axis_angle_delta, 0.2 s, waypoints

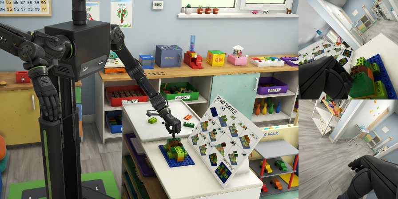R 272 -442 421, 0 0 -100, 92 -39 0, 81, tips 13 -10 103, 18 89 104, 3 90 105, -11 90 102, -24 88 86. L 475 184 79, 31 -13 -94, -87 35 -33, 0, tips 17 -37 68, 14 -41 105, 5 -36 62, -8 -33 56, -19 -32 50. Base. Camera 1008 -1177 910, -41 82 -40, 88 47 5

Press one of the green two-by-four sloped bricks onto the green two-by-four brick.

right position: 0.4 0.0 0.0; rotation: -0.25 0.96 0.06 0.1; thumb: 0.0 0.0 0.0
left position: 0.3 0.1 -0.2; rotation: 0.91 0.35 -0.20 0.1; thumb: 0.0 0.0 0.0; index: 0.0 0.0 0.0; middle: 0.0 0.0 0.0; ring: 0.0 0.0 0.0; little: 0.0 0.0 0.0
base: 0.0 0.0 0.0
